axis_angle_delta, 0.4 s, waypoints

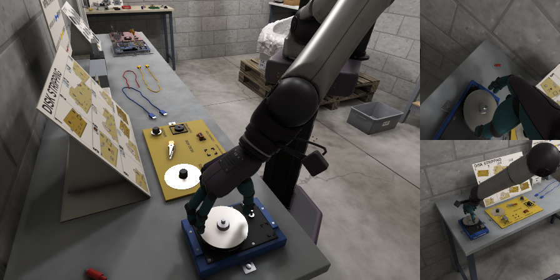R 686 14 74, 0 0 -100, 77 -64 0, 81, tips 16 -1 124, 23 95 126, 6 95 125, -10 40 66, -22 39 59. Base. Camera 966 131 451, -73 -39 -56, -48 88 2

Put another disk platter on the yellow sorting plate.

position: 0.0 -0.1 -1.7; rotation: 0.98 -0.15 0.09 0.1; gripper: 8.2; thumb: 0.0 0.0 0.0; index: 0.0 0.0 0.0; middle: 0.0 0.1 0.0; little: 0.0 0.0 -0.1
base: 0.0 0.0 0.0
